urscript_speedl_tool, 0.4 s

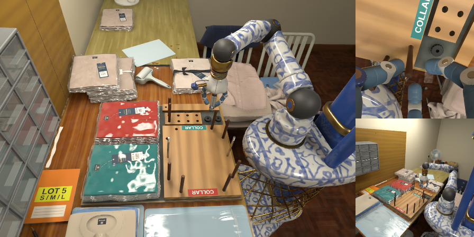R 175 671 684, 0 100 0, 20 0 98, 29, tips 0 -23 146, 20 11 146, -19 11 146. Base. Camera 856, 4 74 67, 100 -5 0

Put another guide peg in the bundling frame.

speedl(in_tool([0.237, -0.002, -0.013, 0.00, 0.00, 0.00]), a=5)
rq_move(202)
set_thumb([0.000, 0.000, 0.000])
set_index([0.000, 0.000, 0.000])
set_middle([0.000, 0.000, 0.000])
set_base([0.000, 0.000, 0.000])
